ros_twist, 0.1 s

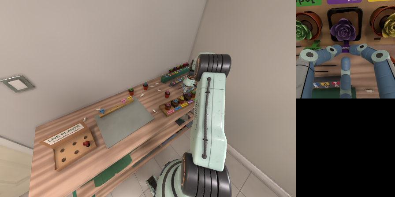R 405 -474 945, 5 -3 -100, 60 80 0, 16, tips 0 -16 147, 13 8 147, -14 8 146. Base. Head -33 46. Camera 39 165 1535, 58 -38 -72, -55 -84 0

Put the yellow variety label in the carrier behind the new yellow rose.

twist: {linear: {x: 0.060, y: 0.122, z: 0.112}, angular: {x: 0.00, y: 0.00, z: 0.04}}
gripper: {position: 0.016}
thumb: {thumb_x: 0.000, thumb_y: 0.000, thumb_z: 0.000}
index: {index_x: 0.000, index_y: 0.000, index_z: 0.000}
middle: {middle_x: 0.000, middle_y: 0.000, middle_z: 0.000}
cmd_vel: {linear: {x: 0.000, y: 0.000}, angular: {z: 0.00}}
head: {pan: 0.00, tilt: 0.00}
